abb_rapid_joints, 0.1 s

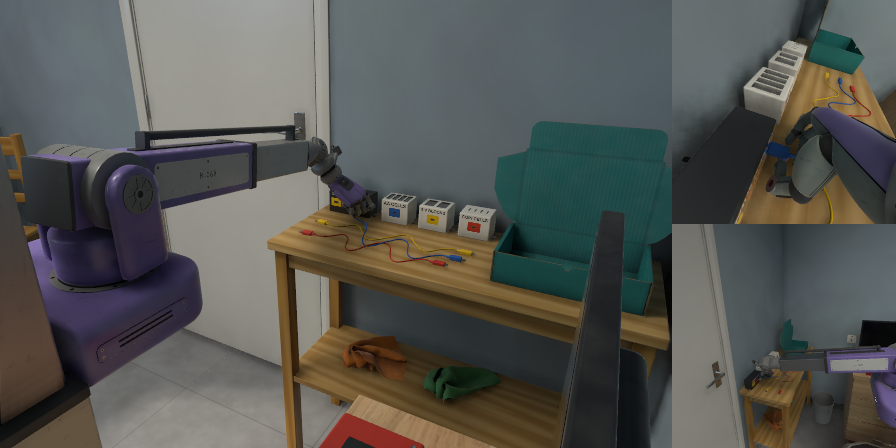R joints -7 81 230 -37 -70 119, 838 -5 26, 41 9 -91, -4 -99 -11, 11, tips 17 26 104, 18 69 105, 6 35 85, -8 31 76, -18 31 68. Torso joints 622. Base. Camera -327 -650 531, 79 49 -38, 52 -85 -1
MoveAbsJ [-7.2,81.4,230.2,-36.8,-69.7,118.5], vmax, fine, tool0;
g_MoveTo 11.1;
Set_thumb [17.2,26.3,104.1];
Set_index [17.7,69.2,105.3];
Set_middle [6.1,35.5,85.2];
Set_ring [-8.4,31.3,75.8];
Set_little [-17.9,30.7,67.6];
Set_torso [622.0];
Set_base [0.0,0.0,0.0];

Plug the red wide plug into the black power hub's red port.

g_MoveTo 10.8;
Set_thumb [17.2,26.4,104.1];
Set_index [17.2,69.6,104.8];
Set_middle [6.3,36.1,86.9];
Set_ring [-8.4,31.3,77.8];
Set_little [-18.1,32.3,71.2];
Set_base [0.2,0.0,0.0];
